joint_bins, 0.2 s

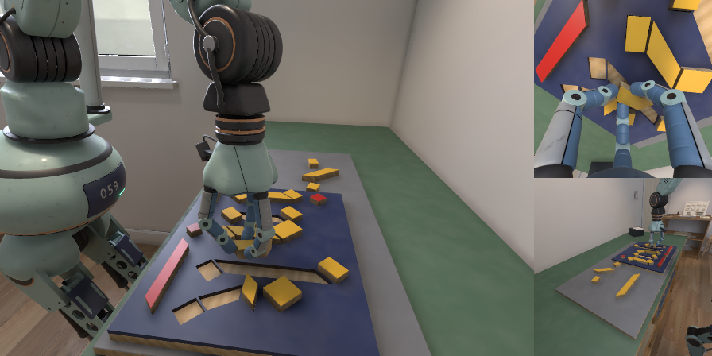R joints 27 33 100 0 37 -46, 444 -249 70, 1 -7 -100, 94 33 -2, 20, tips 0 -16 146, 17 10 147, -17 9 146. Torso joints 277. Base. Camera 514 -565 324, -10 90 -43, 99 12 2

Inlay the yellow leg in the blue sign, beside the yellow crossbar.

144 133 121 132 131 86 9 128 128 128 128 128 128 128 128 128 128 128 128 128
